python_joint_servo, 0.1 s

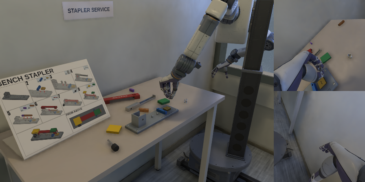R joints -56 -2 39 110 75 -50 -79, 100 -380 710, 0 0 -100, 97 26 0, 96, tips 15 -12 123, 21 106 124, 4 106 125, -13 107 122, -28 104 102. L joints 13 109 -79 97 20 32 46, 259 565 875, 1 -1 -100, -84 54 -1, 7, tips 15 -35 124, 24 -57 126, 6 -56 125, -10 -43 56, -22 -42 51. Torso joints 758. Base. Camera -40 1607 1339, 39 -84 -38, -91 -42 0
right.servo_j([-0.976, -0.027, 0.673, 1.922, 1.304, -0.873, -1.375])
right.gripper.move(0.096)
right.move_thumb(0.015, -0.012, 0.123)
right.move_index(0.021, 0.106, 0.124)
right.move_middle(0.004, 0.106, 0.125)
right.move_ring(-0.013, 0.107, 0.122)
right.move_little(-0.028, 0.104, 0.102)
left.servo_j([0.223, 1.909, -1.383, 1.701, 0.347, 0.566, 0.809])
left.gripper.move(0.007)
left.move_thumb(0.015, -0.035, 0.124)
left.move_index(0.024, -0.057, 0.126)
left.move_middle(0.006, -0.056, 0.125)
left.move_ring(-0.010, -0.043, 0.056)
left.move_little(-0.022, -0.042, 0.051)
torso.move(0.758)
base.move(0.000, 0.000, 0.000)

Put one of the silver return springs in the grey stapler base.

left.servo_j([0.181, 1.867, -1.334, 1.510, 0.334, 0.661, 0.912])
left.gripper.move(0.000)
left.move_thumb(0.016, -0.045, 0.121)
left.move_index(0.022, -0.051, 0.123)
left.move_middle(0.006, -0.051, 0.122)
left.move_little(-0.021, -0.042, 0.051)
